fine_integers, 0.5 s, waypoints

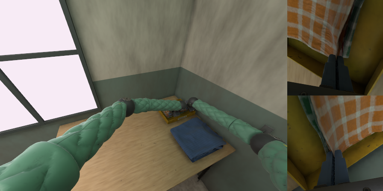R 1038 -342 56, 52 -4 -85, 77 45 45, 2. L 926 -151 56, 35 30 -89, -77 -45 -46, 2. Base. Head 8 35. Camera 156 6 821, 80 11 -58, 14 -99 -1
103789,-34207,5553,13954,22353,3494,213,92591,-15130,5620,-23366,13135,-2237,194,0,0,0,1377,6105

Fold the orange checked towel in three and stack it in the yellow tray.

103594,-34407,5753,13954,22357,3494,2813,92443,-15168,5779,-23374,13138,-2227,2794,25,30,6,1370,6104
